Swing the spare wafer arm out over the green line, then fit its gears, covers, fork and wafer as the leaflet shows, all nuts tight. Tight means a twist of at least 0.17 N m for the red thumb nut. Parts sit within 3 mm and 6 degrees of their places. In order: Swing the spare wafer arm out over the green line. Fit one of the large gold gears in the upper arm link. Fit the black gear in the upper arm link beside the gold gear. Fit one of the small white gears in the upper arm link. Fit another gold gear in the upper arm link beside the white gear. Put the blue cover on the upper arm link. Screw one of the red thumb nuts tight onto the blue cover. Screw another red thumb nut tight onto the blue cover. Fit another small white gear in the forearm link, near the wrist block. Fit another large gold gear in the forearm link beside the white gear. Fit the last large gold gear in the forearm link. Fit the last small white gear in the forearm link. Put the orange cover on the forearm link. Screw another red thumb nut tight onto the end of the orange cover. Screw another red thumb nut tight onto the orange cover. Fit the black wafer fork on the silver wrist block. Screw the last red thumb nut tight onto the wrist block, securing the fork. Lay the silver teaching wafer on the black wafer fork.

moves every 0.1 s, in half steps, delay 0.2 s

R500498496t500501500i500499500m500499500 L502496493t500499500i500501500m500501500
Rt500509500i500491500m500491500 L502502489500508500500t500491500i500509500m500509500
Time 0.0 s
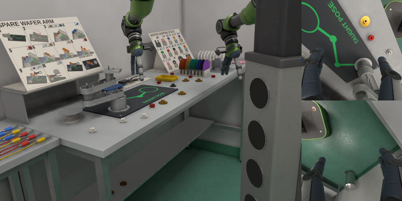C517 R597577580500600500476500597126t500425646i512574647m488574647e612491518 L485567564500600500524500403126t500575645i512426647m488426647e501476504

Rt500512500i500488500m500488500 L503512480500522500500t500488500i500512500m500512500
R489498494500490500500t500511500i500489500m500489500 L504524466500542500500t500489500i500511500m500511500
R472500489501476497500t500510499i500490499m500490499 L506534455500560500500t500489500i500511500m500511500
R446502482503456497500t500511500i500489500m500489500 L508540443500572500500t500489500i500511500m500511500
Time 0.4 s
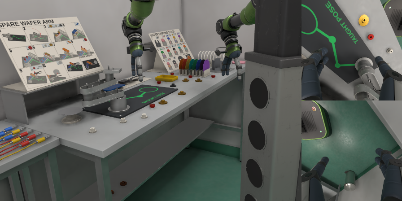C517 R597578580500600500476500597109t500436646i512562647m488562647e612491518 L485569563500600500514500401109t500564646i512438647m488438647e502480502

R422504474502438495500t500511500i500489500m500489500 L507542433501576502500t500489500i500511500m500511500
R402506467504424494500t500512500i500488500m500488500 L504538426501576502500t500489500i500511500m500511500
R393504462504416494500t500511500i500490500m500490500 L500534421501574502500t500489500i500511500m500511500
R389504457506412493500t500506500i500495500m500495500 L494526412500568500500t500489500i500511500m500511500
